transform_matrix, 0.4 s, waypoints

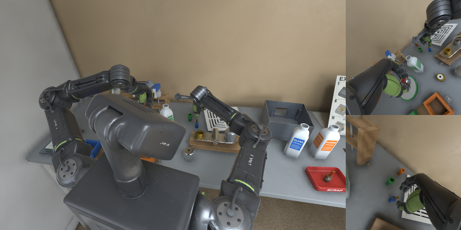R 621 5 92, 0 -1 -100, 98 18 0, 32, tips 15 23 124, 24 70 125, 7 71 126, -10 40 66, -21 39 60. L 407 181 253, 0 -1 -100, -100 0 0, 18, tips 16 -27 125, 24 -60 125, 7 -60 125, -10 -43 56, -22 -41 51. Base. Camera -156 -188 716, 72 32 -61, 36 -93 -5
right matrix: -0.180 0.984 0.004 0.621 0.984 0.180 -0.011 0.005 -0.011 0.002 -1.000 0.092; gripper: 0.032; thumb: 0.015 0.023 0.124; index: 0.024 0.070 0.125; middle: 0.007 0.071 0.126; ring: -0.010 0.040 0.066; little: -0.021 0.039 0.060
left matrix: -0.001 -1.000 -0.005 0.407 -1.000 0.001 -0.007 0.181 0.007 0.005 -1.000 0.253; gripper: 0.018; thumb: 0.016 -0.027 0.125; index: 0.024 -0.060 0.125; middle: 0.007 -0.060 0.125; ring: -0.010 -0.043 0.056; little: -0.022 -0.041 0.051
base: 0.000 0.000 0.000

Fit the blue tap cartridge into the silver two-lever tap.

right matrix: -0.183 0.983 0.003 0.620 0.983 0.183 -0.011 0.004 -0.012 0.001 -1.000 0.053; gripper: 0.031
left matrix: -0.001 -1.000 -0.005 0.407 -1.000 0.001 -0.005 0.181 0.005 0.005 -1.000 0.253; gripper: 0.003; thumb: 0.018 -0.046 0.119; index: 0.022 -0.049 0.122; middle: 0.006 -0.053 0.121; ring: -0.011 -0.043 0.056; little: -0.021 -0.041 0.051
